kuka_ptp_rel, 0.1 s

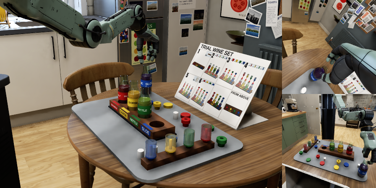R joints 14 54 48 -7 -66 11, 871 -207 197, 0 0 -100, 91 -42 0, 48, tips 20 23 149, 31 90 150, 8 90 149, -13 48 80. Torso joints 633. Base. Camera -602 -532 576, 91 22 -35, 23 -97 0

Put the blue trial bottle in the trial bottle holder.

PTP_REL {A1 -0.01, A2 -0.25, A3 -1.03, A4 -0.09, A5 1.27, A6 0.19}
GRIP(42.9)
SET_thumb({thumb_x 0.0, thumb_y 5.1, thumb_z -1.0})
SET_index({index_x -1.0, index_y -2.1, index_z 0.0})
SET_middle({middle_x -0.2, middle_y -1.9, middle_z 0.0})
SET_ring({ring_x 0.0, ring_y 0.0, ring_z -1.1})
